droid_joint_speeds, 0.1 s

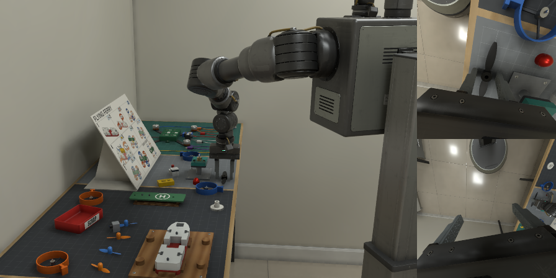R joints 151 17 -116 125 -50 44 -160, 369 -116 475, 0 0 -100, 0 100 0, 110. L joints 76 24 -110 66 -61 -2 112, 579 269 14, 0 0 -100, 36 93 0, 41. Torso joints 874. Camera -937 757 619, 92 -26 -28, -27 -96 0

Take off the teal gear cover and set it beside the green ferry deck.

[0.01, 0.01, 0.01, 0.01, 0.00, 0.01, 0.01, 0.00, 0.24, 0.11, -0.01, 0.31, -0.15, 0.04, 0.17, 0.33, -0.003]
